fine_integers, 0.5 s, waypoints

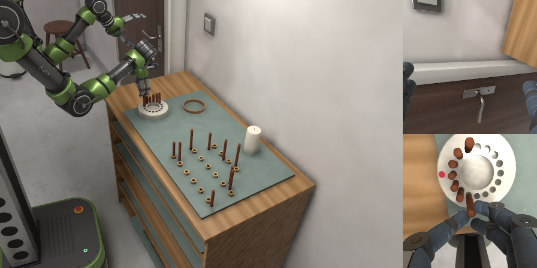R 528 89 980, 3 -4 -100, 17 -98 5, 2, tips 0 -9 146, 12 12 147, -12 8 146. L 576 328 1161, 91 19 -38, -37 -8 -93, 126, tips 0 75 145, 12 -74 147, -12 -74 147. Base. Camera 229 -1209 1825, 33 70 -63, 93 -37 6
52808,8891,97969,30855,2708,437,192,0,-907,14567,1151,1228,14743,-1152,762,14629,57577,32761,116087,-16105,12952,-8785,12610,0,7518,14543,1152,-7408,14653,-1151,-7408,14653,0,0,0

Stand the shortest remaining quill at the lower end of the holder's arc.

52828,9064,97589,30878,2707,444,0,0,-662,14541,1151,872,14637,-1151,716,14631,57581,32664,116108,-16091,12956,-8774,12610,0,7519,14543,1152,-7410,14652,-1151,-7410,14652,40,-21,-1
